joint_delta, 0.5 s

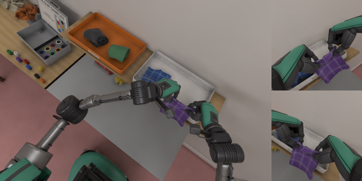R joints 93 40 -47 89 71 -76 37, 621 -129 432, 17 37 -91, 96 16 24, 0, tips 15 40 124, 17 55 125, 7 45 63, -10 43 56, -22 42 51. L joints 92 11 -45 81 49 -82 47, 618 -52 428, 15 -38 -91, -96 18 -23, 0, tips 14 -40 124, 17 -54 126, 6 -45 63, -10 -43 55, -22 -42 51. Torso joints 222. Base. Camera 322 3 978, 38 15 -91, 58 -81 11

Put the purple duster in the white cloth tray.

R499448485394483537440500t502512496i501489496m500500501r500500500l501499501 L504468495387495560442501t502487496i502513495m500500501r500500500l500500500 B500500500
